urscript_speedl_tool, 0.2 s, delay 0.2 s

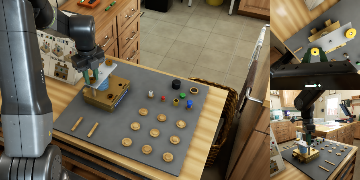R -169 700 762, 0 100 0, 78 0 62, 27. Base. Camera 1677, 0 71 71, 100 1 0

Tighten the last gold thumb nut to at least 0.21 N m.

speedl(in_tool([0.000, 0.000, 0.000, 0.00, 0.00, 0.26]), a=5)
rq_move(216)
set_base([0.000, 0.000, 0.00])
